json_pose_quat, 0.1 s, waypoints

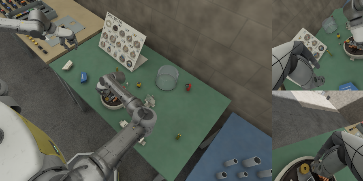R 510 184 70, 1 1 -100, -49 87 0, 1, tips 16 37 134, 18 62 135, 7 48 70, -11 45 62. L 525 441 314, 0 0 -100, -86 50 0, 12, tips 15 -30 134, 16 -71 136, 7 -47 80, -11 -43 71. Base. Camera 230 -372 1044, 39 36 -84, 68 -73 1
{"right": {"position": [0.510, 0.184, 0.070], "rotation": [0.004, -0.252, 0.968, 0.002], "gripper": 0.001, "thumb": [0.016, 0.037, 0.134], "index": [0.018, 0.062, 0.135], "middle": [0.007, 0.048, 0.070], "ring": [-0.011, 0.045, 0.062]}, "left": {"position": [0.525, 0.441, 0.314], "rotation": [0.001, 0.499, -0.867, 0.002], "gripper": 0.012, "thumb": [0.015, -0.030, 0.134], "index": [0.016, -0.071, 0.136], "middle": [0.007, -0.047, 0.080], "ring": [-0.011, -0.043, 0.071]}, "base": [0.000, 0.000, 0.000]}

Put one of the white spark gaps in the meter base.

{"right": {"position": [0.509, 0.183, 0.067], "rotation": [0.003, -0.248, 0.969, 0.001], "gripper": 0.000, "thumb": [0.017, 0.045, 0.132], "index": [0.019, 0.055, 0.133], "ring": [-0.011, 0.044, 0.063]}, "left": {"position": [0.525, 0.440, 0.314], "rotation": [0.000, 0.498, -0.867, 0.002], "index": [0.017, -0.070, 0.136], "middle": [0.007, -0.047, 0.079], "ring": [-0.011, -0.044, 0.070]}, "base": [-0.001, -0.001, 0.000]}
